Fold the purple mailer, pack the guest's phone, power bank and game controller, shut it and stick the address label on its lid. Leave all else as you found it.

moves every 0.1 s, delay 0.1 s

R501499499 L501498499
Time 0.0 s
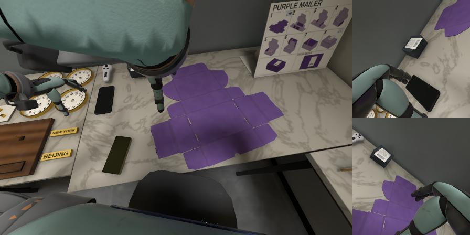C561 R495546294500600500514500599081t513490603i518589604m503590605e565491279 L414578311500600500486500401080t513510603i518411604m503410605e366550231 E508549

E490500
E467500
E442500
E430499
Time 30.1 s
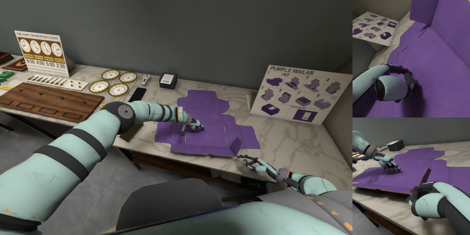C553 R578637283420560492505519598000t527565579i524593602m504534554e597596194 L530653342505600502404505473000t528435579i524407602m505466554e462566300 E490549

R523501520500498492500e518503519
R515502542499497484500e525510536
R511501552499497481500e529509545
R511501553499497480500e527508549 Li498525504
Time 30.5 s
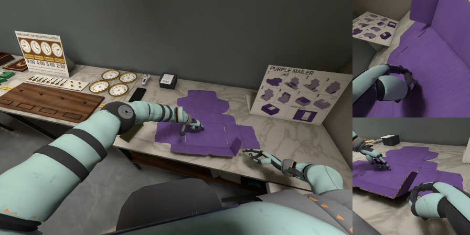C553 R589639297434574488504519598000t527565580i524593602m504534554e608598207 L530653342505600502404505473000t528435579i524408602m505466554e462566300 E490549

R511501552500497480500e522507551
R511501553500497480500e518505553
R511501552500497480500e514503554
R510502552500497480500e510502554
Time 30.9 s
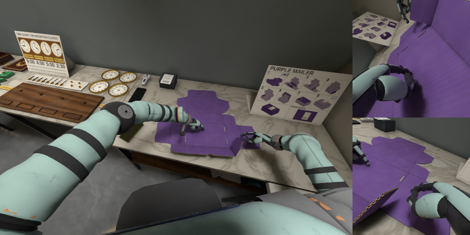C553 R595641320459590484505519598000t527565579i524593602m504534554e617600231 L530653342505600502404505473000t528435579i525408602m505466554e462566300 E490549

R510502552500496480500e505502555
R511502552500496479500
R511502552501497479500
R510502548501497481500
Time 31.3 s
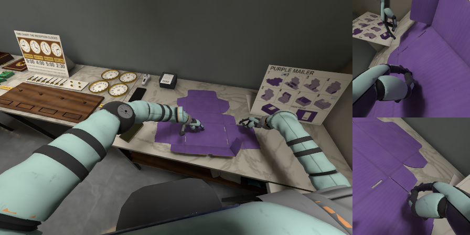C553 R601643342489598482504518598000t527565580i524593602m504534554e618599255 L530653342505600502404505473000t528435579i525408602m505466554e462566300 E490549

R505500530501498488500
Li496525504
hold
hold
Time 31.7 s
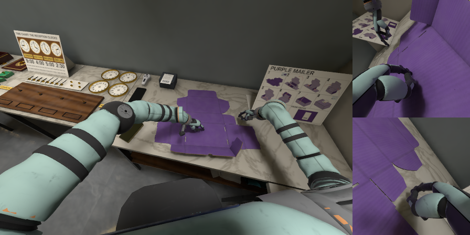C553 R603643349499598483504517598000t527565579i524593602m504534554e616599262 L530653342505600502404505473000t528435579i525408602m505466554e462566300 E490549

hold
hold
R498500501
hold
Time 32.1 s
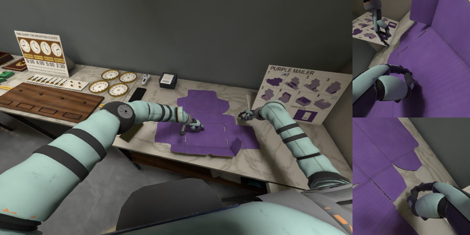C553 R603643350499599483504517598000t527565580i524593602m504534554e616599262 L530653342505600502404505474000t528435579i524408602m505466554e462566300 E490549

R499500500
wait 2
Li496524505
R499499499
R498499498500502500500 L496511498e508506496
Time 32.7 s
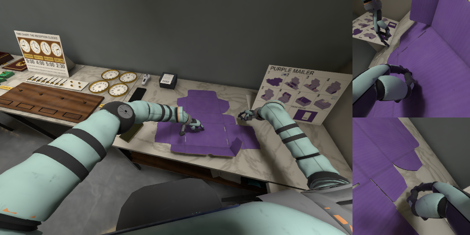C553 R603643349499599483505517598000t527565580i524593602m504534554e616600262 L530653342505600502404505474000t528435579i524408602m505466554e462566300 E490549

R498499498 Le508507496
R499499499 L496512498
hold
Li497524504
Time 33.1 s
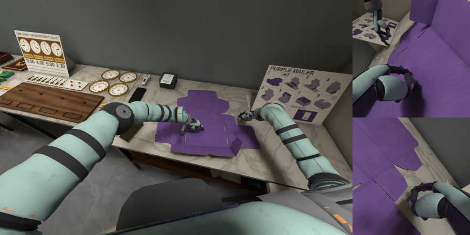C553 R603643349499599483506517598000t527565580i524593602m504534554e616600262 L530653342505600502404506474000t528435579i524407602m505466554e461567300 E490549

hold
hold
R498511501 Li496525504
R497521501
R498518501
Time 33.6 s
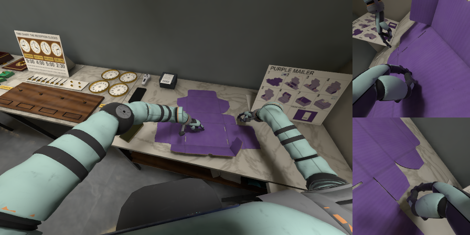C553 R602647349499599483506517598000t527565580i524593602m504534554e615601262 L530653342506600502404506474000t528435579i524407602m505466554e461567300 E490549

R498511500
R499507500
R499506501
R496506501
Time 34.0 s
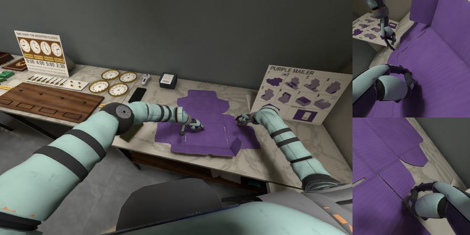C553 R602651349499599484506516599000t527565580i524593602m504534554e614603261 L530653342505600502404506474000t528435579i524407602m505466554e461567300 E490549

R494506501
R493506501i502499500
R493506501497500503500i503499501
R496508501497499516500i505498501e497502500 Li498525504
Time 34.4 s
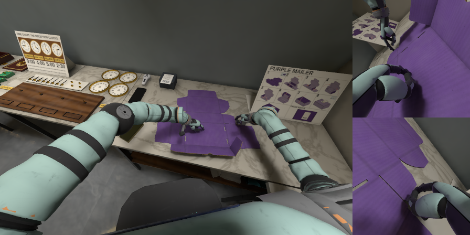C553 R600651350498599486507515599000t527565580i520594601m504534554e613604262 L530653342505600503404506474000t528435579i523407602m505466554e461567301 E490549

R501510501499498530500e498502498
R503512501500498536500i508497501e495504502 Li498526504
R502513501499498537500i509497501e490507511
R500514501498498537500i508496501 Li499525504
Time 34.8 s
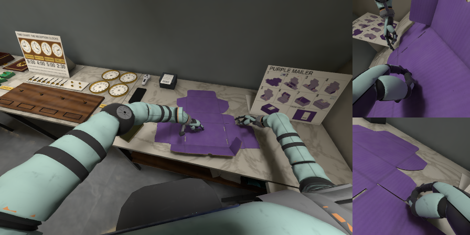C553 R601653350456589489500512599000t527565580i521595601m504534554e612605260 L530653343505600503404506473000t528435579i523409602m505466554e461568301 E490549

R500513502498498535500i506495502 Li499524503
R504505502498497522500i504494502
R508496500i502494502 Li498522503
R508490500497499488500i501494502
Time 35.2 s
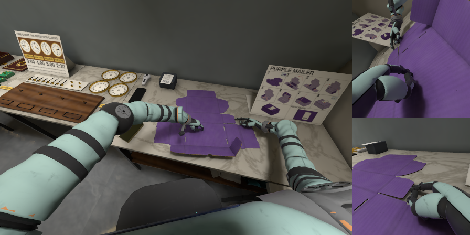C553 R603654348424564489494510599000t527565580i528591602m504534554e608605268 L530653342506600502404506474000t528435579i526411603m505466554e460567300 E490549

R503489500497500472500i497500500 Li496521504
R497491499497499465500i496502500
R492494500497499462500e513491487 Li495520504
R488498501497500462500e506495496 Li496519504
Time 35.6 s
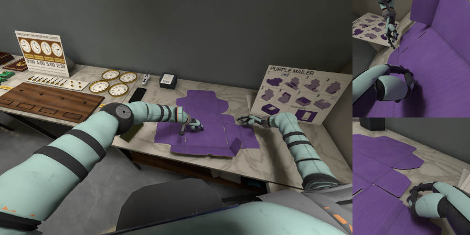C553 R604652349465592485500517599000t527565580i525592602m504534554e615602261 L530653342506600502404506474000t528435579i525410603m505466554e461567300 E490549

R487501503498500465500e499500504 Li496518504
R487503503499500478500i499501500
R488506502499500494500 Li497518504
R495508501499499514500i501500499
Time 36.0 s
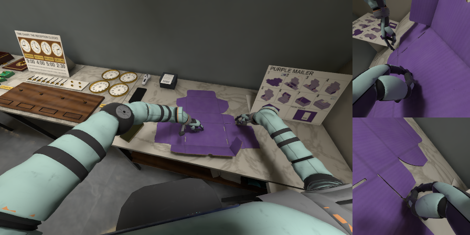C553 R600651350497599485507515599000t527565580i521594602m504534554e615602262 L530653342506600503404506474000t528435579i524409603m505466554e461567301 E490549

R502510500499499530500i503501499
R505512501500499536500i506498500
R505513501500499538500i507497501e488510509
R504514502499498538500i507496501e482512520 Li498517503
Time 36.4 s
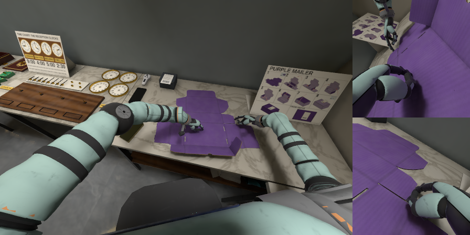C553 R600653350450586489499512599000t527565580i522596600m504534554e613604261 L530653343505600503404506474000t528435579i523410603m505466554e460567301 E490549

R501514502499498535500i504494502
R497510502499498522500i504494503
Ri502493503 Li498515503
Ri501493503 Li498514503
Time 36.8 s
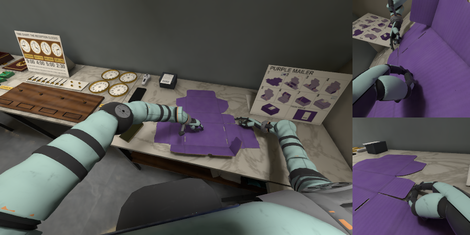C553 R601655349425565491495509599000t527565579i526596600m504534554e608606267 L530653342506600503404506474000t528435579i524411603m505466554e460567301 E490549

Li498513503
R495503501 Li498513503
R501500501498497501500i500492503 Li498512503
R507495502498496500500
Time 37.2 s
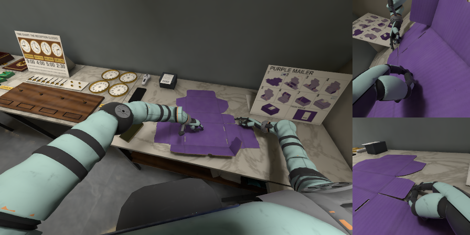C553 R602654349424565490495510599000t527565580i526594601m504534554e608605268 L530653342506600503404506474000t528435579i525410603m505466554e460567300 E490549

R508492502498497488500i500492503 Li497512503
R504491501497499473500i499500500
R498492499497500465500i499503499
R492494500498499462500i499505498 Li496512503
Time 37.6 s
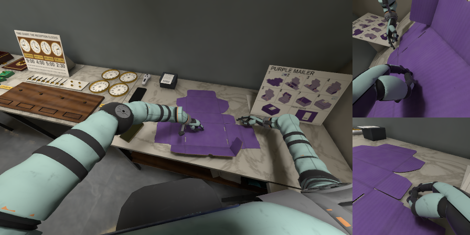C553 R605652349445582485497515599000t527565580i525588603m504534554e613603264 L530653342506600502404506474000t528435579i525409602m505466554e461567300 E490549

R488499502498499462500i499503499e507493497
R487502503498500465500e498501504
R490504502499500478500
R493505502
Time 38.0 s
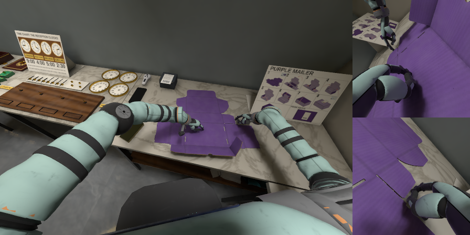C553 R601651350497599484505516599000t527565580i523593602m504534554e617600263 L530653342505600503404506474000t528435579i524408602m505466554e461567301 E490549

R494506502498500499500
R495507501498499501500
R498509500498499512500i504499500
R501510500498499523500i506499501
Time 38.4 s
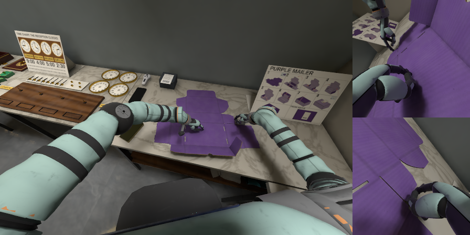C553 R599651350491599486505514599000t527565580i518594601m504534554e616600262 L530653343505600503404506474000t528435579i524409602m505466554e461567301 E490549

R503511501498498528500i508498501
R503512502498498530500i509497501 Li498511503
R502513502498498530500i509497501
R500514502498498529500i509496501 Li499511503
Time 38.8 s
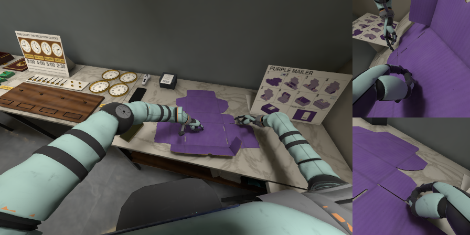C553 R600653350451587489499512599000t527565580i521595601m504534554e615602262 L530653343505600503404506474000t528435579i523409602m505466554e460567301 E490549

R498514502498497529500i507495502
R497513502498497527500i506494502
R494509502497497517500 Li499511503
Ri503493503
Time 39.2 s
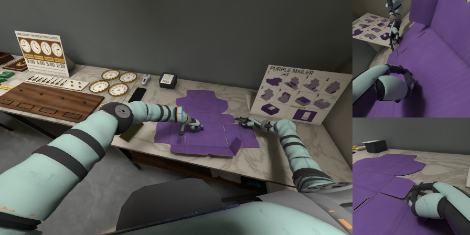C553 R601655350425565491495509600000t527565580i526595601m504534554e610604267 L529653342505600503404506474000t528435579i524409602m505466554e460567301 E490549

R492505501i503493503
R492505501498496500500i502493503 Li498510503
Ri502494502
hold
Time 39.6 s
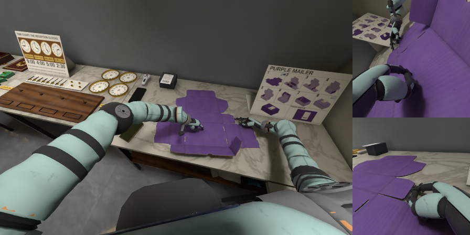C553 R601655350423564490495509599000t527565580i526595601m504534554e609604269 L529653343505600503404506474000t528435579i524409602m505466554e460567301 E490549

R493504501 Li499509503
R499500501
R506495502498496498500i501493502
R507492502497497486500 Li498509503
R504491501497498473500i498498500e515491482
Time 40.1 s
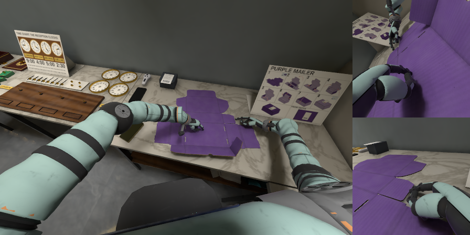C553 R604653350427567487493512599000t527565579i527589603m504534554e611603269 L530653342506600502404506474000t528435579i526408602m505466554e461567300 E490549

R498492499498499465500i498503499
R493494500498500462500i498504499
R489499501498499462500e509489497 Li497510504
R487503502499499465500e499499505
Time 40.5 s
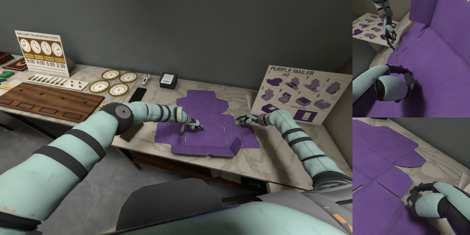C553 R603652350479596484501517599000t527565580i525592602m504534554e619597263 L530653343505600502404506474000t528435579i525408602m505466554e461567300 E490549

R490505502499500478500i499500500
R493506502 Li498511503
R495507502498500498500 Li498512503
R495508502498499501500i502499500
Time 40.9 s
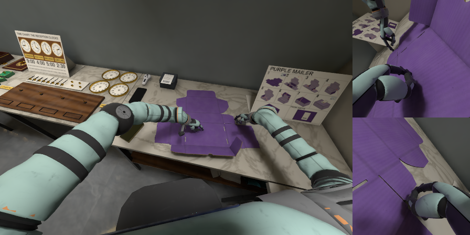C553 R600651351499599485506515599000t527565579i520593602m504534554e618598264 L530653343505600503404506474000t528435579i524408603m505466554e461567301 E490549

R498510501497498512500i504499500 Li498510503
R501511500497499524500i506499500 Li499508502
R503512501498499529500i508498501
R503514502498498530500i509497501
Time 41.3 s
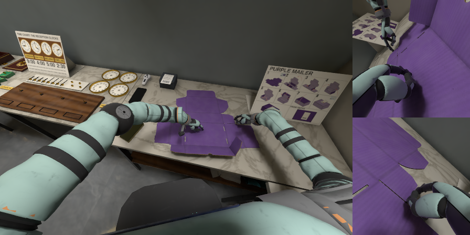C553 R600652351471595488501513599000t527565580i518594601m504534554e618598262 L530653343505600503404506474000t528435579i523408602m505466554e461567301 E490549

R502515502498498530500i510497501
R500515501497498530500 Li500508503
R499515502497497530500
R497514502497496528500i507496502
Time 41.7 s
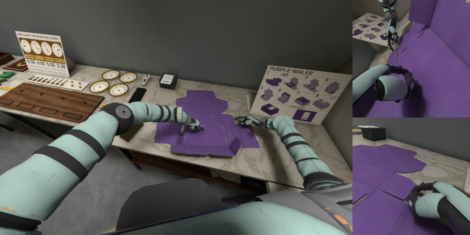C553 R601654351437577490497510599000t527565580i524595600m504534554e614602263 L529653343505600503404506474000t528435579i523409602m505466554e460567301 E490549

R494510502497496517500
R492506502497497506500i503496502 Li500507502
Ri502495502
Ri502495502
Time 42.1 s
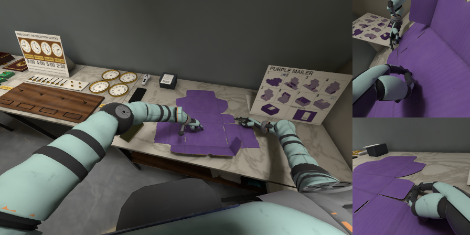C553 R601655351423562490495509599000t527565580i526594601m504534553e610603271 L529653343505600503404506474000t528435579i524409602m505466554e460567301 E490549

R493506501i502494502
R499501501498496500500i501494502
R506495500498496496500 Li499506502
R507491500497497485500 Li499507502
R504490500497499473500i499500500e518489479
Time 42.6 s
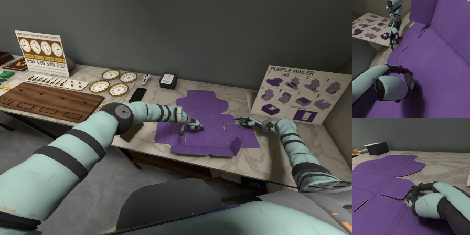C553 R604654350427567487493512599000t527565580i527589603m504534554e613601268 L530653342506600502404506474000t528435579i526407602m505466554e461567300 E490549

R498492500498499465500i497503499e519486480
R493494500498499462500e518483488 Li497508503
R488499501498499462500i498503499e511487499 Li497508503
R487503502499500466500e501496507 Li498509503
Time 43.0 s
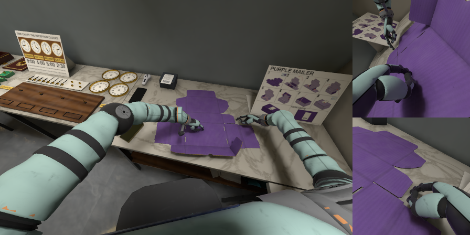C553 R603651350472595483500517599000t527565580i525592602m504534554e620595263 L530653342505600503404506474000t528435579i525407601m505466554e461567300 E490549

R490505502499500479500
R493507502498500492500 Li498509504
R495508502498500498500
R495509501498499501500
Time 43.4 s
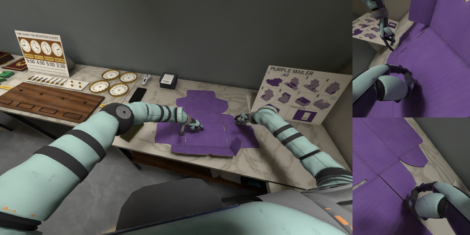C553 R600651351499599485505515599000t527565580i521593602m504534554e620595265 L530653343505600503404506474000t528435579i524407602m505466554e461567301 E490549

R498510501497499512500i505499500 Li499508503
R502511501497498524500i507498501
R504513501498498529500
R503514501498499530500i510497502 Li500508502
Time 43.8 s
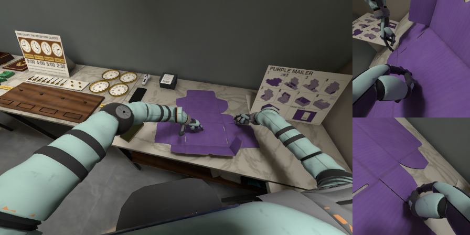C553 R599652351482597487502514599000t527565580i518594601m504534554e620595263 L530653343505600503404506474000t528435579i523407602m505466554e461567301 E490549

R502515501497498530500i510496501
R500515502497497530500
R498515503497497530500i507496501 Li501508502
R496513502497497528500i506494502
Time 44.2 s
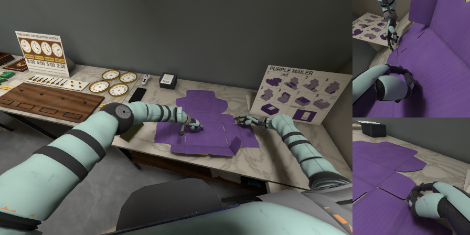C553 R601654351437577490496510599000t527565580i525596600m504534554e613602266 L529653343505600503404506474000t528435579i523408602m505466554e460567301 E490549

R494510502497496517500
Ri502493503
R492506500497497501500i502493503
Ri502493503
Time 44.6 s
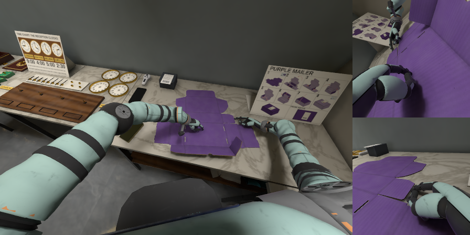C553 R601655351423563490494509599000t527565580i526594601m504533553e611602271 L529653343505600503404506474000t528435579i524408602m505466554e460567301 E490549

Ri502493502
R493506500i502494502
R500501500498496500500i501494502m501500502
R506495501498496496500i500492502
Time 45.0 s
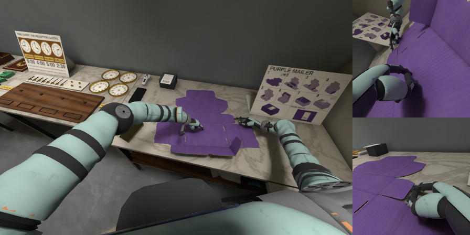C553 R602655351423563489493510599000t527565580i527594601m504534554e611602271 L529653343505600503404506474000t528435579i525408602m505466554e460567300 E490549

R507491501497497485500
R504490500497499473500i498499500m500500499e519487480
R498492500498499466500i498504499e521483480 Li497509504
R493494500498499462500i498505499e519480490
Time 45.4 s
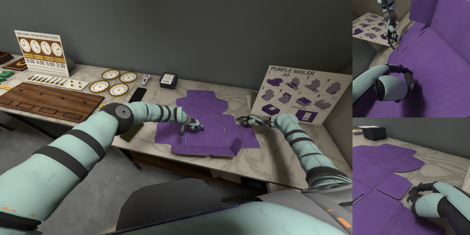C553 R604652350451586484496516599000t527565580i525589603m505534554e619596264 L530653342505600502404506474000t528435579i525407601m505466554e461567300 E490549

R488499500498499462500e511484500 Li497509504
R487503502499500465500e502494507
R490506502499500478500 Li498508503
R494507502499500492500
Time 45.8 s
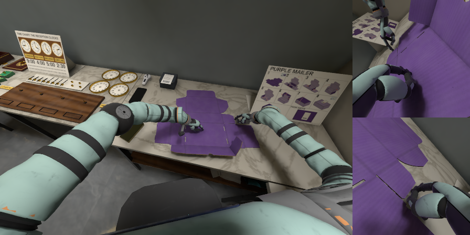C553 R601651351497599484504516599000t527565580i522593602m505534554e622592266 L530653343505600503404506474000t528435579i523406602m505466554e462567301 E490549

R495508502
R495509501497499502500
R498510501497499512500 Li499509503
R501512501497499524500
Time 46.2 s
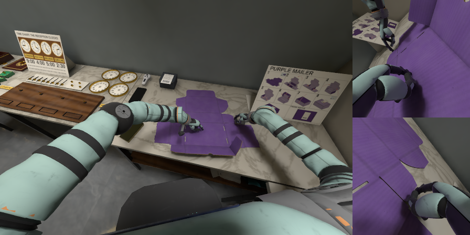C553 R599651351492599486504514599000t527565580i518593601m505534554e621593265 L530653343505600503404506474000t528435579i523407602m505466554e461567301 E490549

R503513501497498529500i507498501 Li500509502
R504514501497498530500i509498501
R503515502497498530500i509497501
R501516502497498530500i508496501 Li501510502
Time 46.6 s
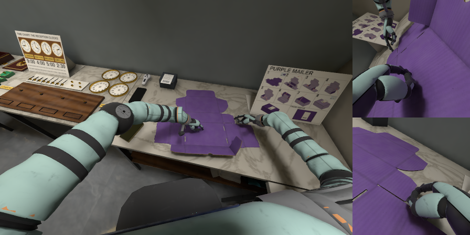C553 R601653351451586489498511599000t527565580i521595601m505534554e619596264 L529653343505600503404506474000t528435579i523408602m505466554e461567301 E490549

R498515502497497530500i507495501
R496514502497497527500i506494502
R494510502497497517500i505495502 Li500511503
Li500510503
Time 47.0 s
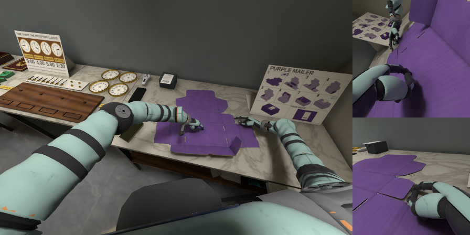C553 R601655351423563490494508599000t527565580i526594601m505533552e611601271 L529653343505600503404506473000t528435579i525409601m505466554e460567300 E490549

Ri502494502
Rm499501502 Li499510503
R493505500
R500500500i501494502
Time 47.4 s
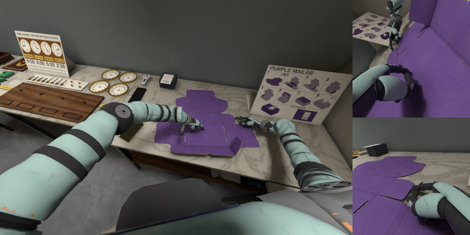C553 R601655351423562490494509599000t527565580i526594601m504534553e611601271 L529653343505600503404506473000t528435579i524408601m505466554e460567301 E490549

R506495499497496497500i501493502
R507490500496496484500i500493502 Li499510504
R504488501495496472500i498500500 Li498510504
R498489501495497465500i497504499m501500499e522476489
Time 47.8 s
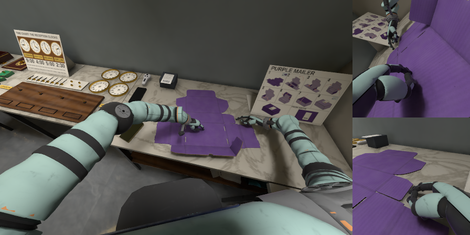C553 R605652350440578482492517598000t527565580i527587603m504534554e618595267 L530653342505600502404506474000t528435579i526407601m505466554e461567300 E490549

R493492501495498461500e519473498 Li497510504
R487496501495498457500i499503499e512476509
R484499502497499458500e501488516 Li498510504
R488501502499500473500i499500500
